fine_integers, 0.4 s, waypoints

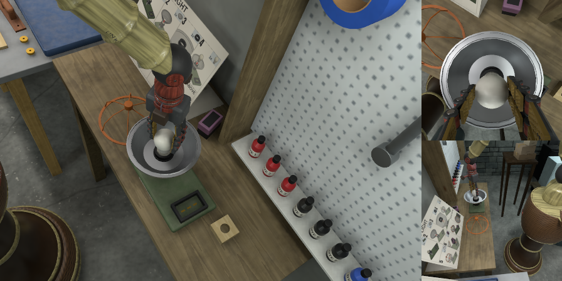R 632 -12 1083, 0 0 -100, 80 -60 0, 55. Base. Camera 514 -492 1896, 25 47 -85, 96 -22 15
63166,-1233,108288,28108,14000,-47,5513,0,0,0

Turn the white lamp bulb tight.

63150,-1180,108320,29012,12003,-83,6530,30,-9,0
